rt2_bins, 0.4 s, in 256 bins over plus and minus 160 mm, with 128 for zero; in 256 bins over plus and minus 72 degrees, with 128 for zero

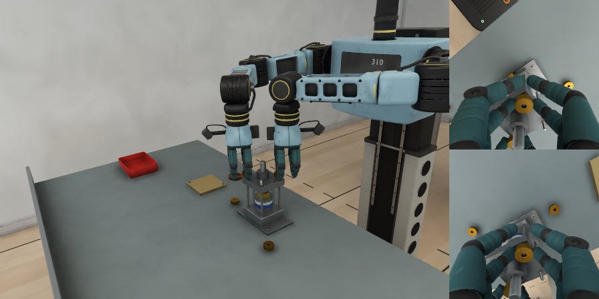R 568 -43 145, 0 0 -100, -49 -87 0, 15, tips 19 -15 131, 19 16 131, -19 18 132, -19 -18 132. L 477 38 144, 0 0 -100, 58 81 0, 0, tips 18 11 128, 19 -6 127, -19 -18 131, -19 18 131. Base. Camera 1025 622 530, -49 -79 -37, -83 55 -6

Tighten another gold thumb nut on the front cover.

0 117 123 128 127 128 45 221 128 128 128 128 128 128 128 126 128 128 129 128 138 132 128 128 128 50 255 128 128 128 128 128 128 128 128 128 128 128 128 128 128 128
